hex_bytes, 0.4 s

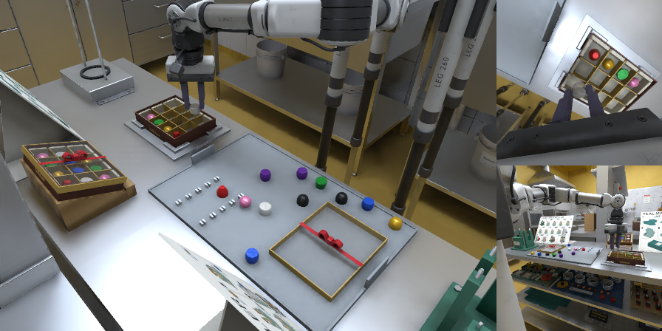R -134 514 874, 1 100 0, -100 1 -1, 26. Camera 604, 0 63 77, 100 -1 0

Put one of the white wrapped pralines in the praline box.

595BCE823800800800CA0
